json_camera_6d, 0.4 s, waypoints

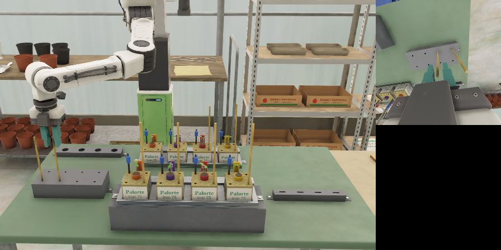R -438 56 1171, 0 91 41, -100 -1 3, 24. Base. Camera 738, 0 -91 -41
{"arm": {"position": [-0.438, 0.056, 1.171], "rotation": [-0.028, 0.413, -0.910, -1.000, -0.007, 0.027], "gripper": 0.024}, "base": [0.000, 0.000, 0.000]}

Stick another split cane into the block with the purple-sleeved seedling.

{"arm": {"position": [-0.438, 0.069, 1.177], "rotation": [-0.027, 0.409, -0.912, -1.000, -0.007, 0.026], "gripper": 0.000}, "base": [0.000, 0.000, 0.000]}
